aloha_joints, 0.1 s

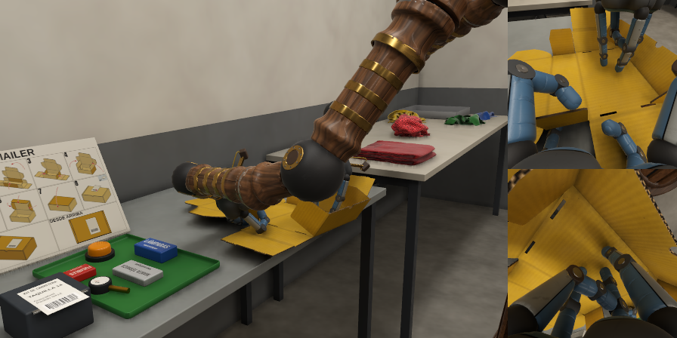R joints 38 69 -123 114 51 -62 0, 500 -39 825, 8 16 -98, 0 99 16, 0, tips 0 33 123, 32 5 189, -1 35 190, -32 3 190. L joints 56 35 -79 74 99 -84 39, 600 95 858, -20 -88 -44, -76 -14 63, 195, tips 0 151 152, 34 0 132, 1 -95 179, -35 0 132. Torso joints 457. Base. Camera -123 1105 1255, 59 -77 -23, -80 -60 -2
[0.975, 0.604, -1.386, 1.287, 1.722, -1.461, 0.684, 1.00, 0.000, 0.151, 0.152, 0.034, 0.000, 0.132, 0.001, -0.095, 0.179, -0.035, 0.000, 0.132, 0.666, 1.211, -2.141, 1.992, 0.892, -1.084, 0.004, 0.00, 0.000, 0.033, 0.123, 0.032, 0.005, 0.189, -0.001, 0.035, 0.190, -0.032, 0.003, 0.190, 0.457, 0.000, 0.000, 0.000]

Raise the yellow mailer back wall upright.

[0.976, 0.603, -1.388, 1.288, 1.721, -1.460, 0.682, 1.00, 0.000, 0.151, 0.152, 0.034, 0.000, 0.132, 0.001, -0.095, 0.179, -0.035, 0.000, 0.132, 0.591, 1.221, -2.092, 1.921, 0.995, -1.123, -0.029, 0.00, 0.000, 0.034, 0.122, 0.032, 0.005, 0.189, -0.001, 0.032, 0.190, -0.032, 0.003, 0.190, 0.457, 0.000, 0.000, 0.000]
